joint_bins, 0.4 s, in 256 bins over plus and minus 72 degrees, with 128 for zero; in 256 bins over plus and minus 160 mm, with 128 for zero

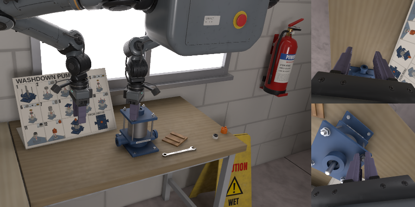R joints 63 2 -106 89 -72 -27 129, 306 43 954, 0 0 -100, -75 67 0, 12. L joints 67 57 -107 118 -62 -27 56, 312 269 987, 0 0 -100, 100 0 0, 50. Torso joints 645. Base. Camera -747 577 1570, 78 -47 -42, -48 -87 9

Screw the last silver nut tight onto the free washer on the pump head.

129 127 128 128 128 128 141 27 128 128 128 128 128 128 128 135 128 128 128 128
